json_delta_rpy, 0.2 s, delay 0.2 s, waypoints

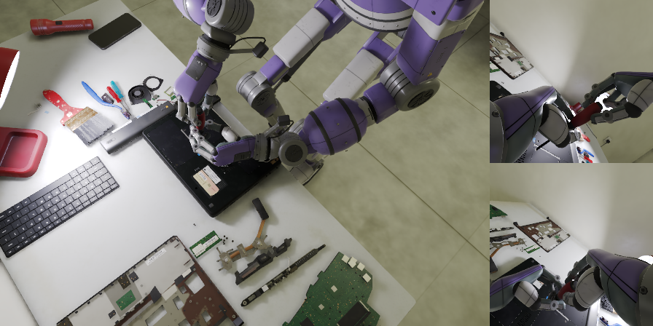R 409 -22 158, 3 4 -100, 99 15 3, 13, tips 15 32 123, 23 60 125, 6 59 124, -10 43 56. L 415 -26 106, 21 -98 -2, -98 -21 -5, 9, tips 16 -31 124, 21 -55 125, 4 -54 125, -9 -34 99. Base. Camera 655 340 788, -35 -30 -89, -76 65 8

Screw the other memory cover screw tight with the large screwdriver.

{"right": {"position": {"x": 0.0, "y": 0.0, "z": -2.0}, "rotation": {"roll": 0.0, "pitch": 0.7, "yaw": -24.0}, "grip": 0.00, "thumb": {"thumb_x": 3.1, "thumb_y": 22.2, "thumb_z": -7.9}, "index": {"index_x": -2.0, "index_y": -15.1, "index_z": -6.0}, "middle": {"middle_x": 0.0, "middle_y": -8.2, "middle_z": -3.7}, "ring": {"ring_x": 0.0, "ring_y": -0.8, "ring_z": -0.3}}, "left": {"position": {"x": 0.0, "y": 0.1, "z": 0.1}, "rotation": {"roll": -0.1, "pitch": 0.0, "yaw": 0.0}, "grip": 0.11, "thumb": {"thumb_x": -0.2, "thumb_y": 0.8, "thumb_z": 0.8}, "index": {"index_x": 0.4, "index_y": -0.1, "index_z": -0.3}, "middle": {"middle_x": 0.0, "middle_y": 0.7, "middle_z": -0.7}, "ring": {"ring_x": -0.2, "ring_y": 0.8, "ring_z": -0.6}}, "base": {"forward": 0.0, "left": 0.2, "turn_left": 0.0}}
